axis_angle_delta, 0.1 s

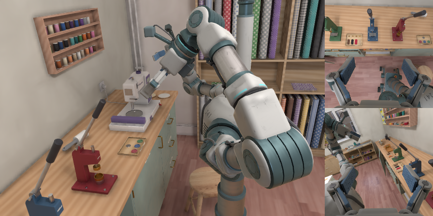R 306 -83 634, 7 99 -8, 96 -9 -25, 96. L 203 307 644, 68 3 -73, 7 -100 2, 96. Base. Camera -69 895 881, 35 -84 -42, -93 -35 -7

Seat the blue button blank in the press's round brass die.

right position: 1.2 -1.2 -2.6; rotation: -0.61 0.09 -0.79 2.5; gripper: 5.6
left position: 0.0 0.0 0.0
base: 0.0 0.0 0.0
